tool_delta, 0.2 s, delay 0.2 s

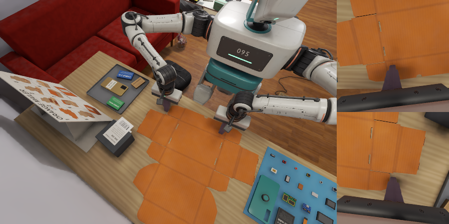R -10 723 411, -1 100 0, -90 -1 44, 0. L 254 720 286, 0 100 0, -90 0 44, 0. Base. Camera 735, 0 88 48, 100 0 0

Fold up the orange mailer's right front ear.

R501493492500500500500 L500500506500500500500 B500500500
